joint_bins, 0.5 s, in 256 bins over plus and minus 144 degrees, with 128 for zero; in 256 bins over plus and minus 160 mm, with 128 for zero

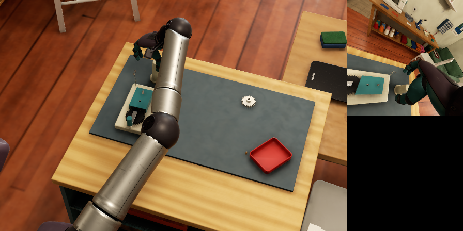R joints 17 65 58 36 -19 73 -61, 734 93 158, 1 0 -100, 35 93 1, 68, tips 15 5 124, 23 88 125, 7 88 125, -10 40 66, -22 39 60. Torso joints 661. Base. Camera -435 -430 1555, 57 21 -80, 35 -94 0

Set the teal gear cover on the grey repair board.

134 129 132 140 127 129 116 182 128 128 128 128 128 128 128 128 128 128 128 128 128 128 128 129 128 128 128
